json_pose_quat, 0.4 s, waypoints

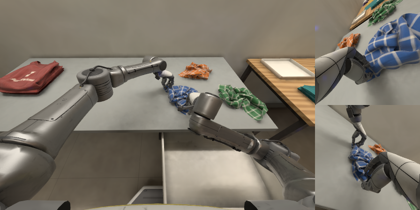R 534 -171 877, 14 -2 -99, 98 -11 14, 32, tips 15 26 134, 25 75 135, 7 75 135, -12 75 132. L 783 -72 816, 1 -1 -100, -40 92 -1, 7, tips 17 -40 133, 24 -63 134, 7 -64 134, -11 -62 131. Base. Head 0 49. Camera 134 -1 1366, 66 0 -75, 0 -100 0
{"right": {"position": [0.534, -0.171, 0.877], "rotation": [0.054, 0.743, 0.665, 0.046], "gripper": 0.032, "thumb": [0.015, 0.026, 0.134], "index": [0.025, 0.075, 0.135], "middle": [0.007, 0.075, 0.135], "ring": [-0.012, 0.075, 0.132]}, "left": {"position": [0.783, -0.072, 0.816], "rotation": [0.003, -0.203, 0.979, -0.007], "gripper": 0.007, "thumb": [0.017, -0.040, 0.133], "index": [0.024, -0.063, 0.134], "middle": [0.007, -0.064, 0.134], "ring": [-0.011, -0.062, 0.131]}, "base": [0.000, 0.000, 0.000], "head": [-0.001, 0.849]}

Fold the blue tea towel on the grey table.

{"right": {"position": [0.534, -0.171, 0.876], "thumb": [0.014, 0.026, 0.134]}, "left": {"position": [0.781, -0.070, 0.812], "rotation": [0.002, -0.203, 0.979, -0.009], "gripper": 0.000, "thumb": [0.017, -0.051, 0.129], "index": [0.023, -0.057, 0.132], "middle": [0.007, -0.059, 0.133], "ring": [-0.011, -0.060, 0.131]}, "head": [0.000, 0.849]}
